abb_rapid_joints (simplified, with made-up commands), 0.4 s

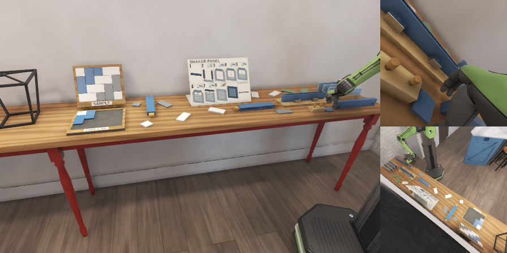R joints -52 55 112 -87 110, 113 -524 45, -33 -21 -92, 19 -97 15, 64, tips 15 7 124, 24 86 126, 6 86 125, -10 40 66. Torso joints 802. Base. Camera 756 930 628, 16 -85 -51, -98 -20 2
MoveAbsJ [-51.5,55.4,112.0,-87.4,110.1], v10, fine, tool0;
g_MoveTo 64.4;
Set_thumb [15.0,7.0,123.9];
Set_index [24.0,86.5,125.8];
Set_middle [6.2,86.3,125.4];
Set_ring [-9.9,40.4,65.9];
Set_torso [801.5];
Set_base [0.0,0.0,0.0];

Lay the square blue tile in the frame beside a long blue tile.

MoveAbsJ [-61.4,64.0,111.1,-68.2,131.9], v200, fine, tool0;
g_MoveTo 64.6;
Set_thumb [14.8,7.0,124.0];
Set_index [24.0,86.3,125.8];
Set_middle [6.2,86.5,125.5];
Set_ring [-9.9,40.5,65.5];
Set_base [0.2,0.0,0.0];
